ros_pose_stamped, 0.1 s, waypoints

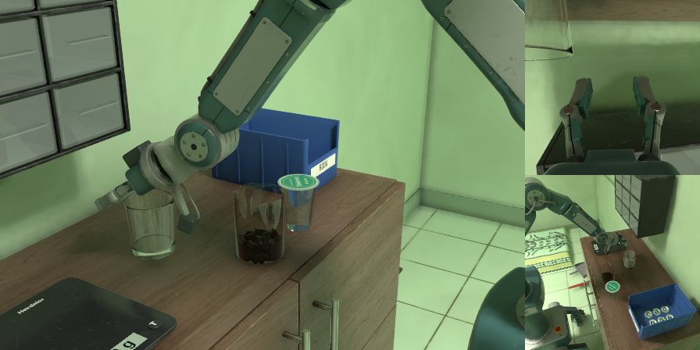R 675 73 123, 83 9 -55, -11 99 0, 37. Camera 77 693 489, 44 -81 -38, -88 -47 -2
pose: {position: {x: 0.6750, y: 0.0729, z: 0.1232}, orientation: {x: -0.046, y: 0.880, z: 0.026, w: 0.473}}
gripper: {position: 0.0370}

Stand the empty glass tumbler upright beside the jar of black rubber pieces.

pose: {position: {x: 0.6739, y: 0.0721, z: 0.1234}, orientation: {x: -0.046, y: 0.880, z: 0.026, w: 0.473}}
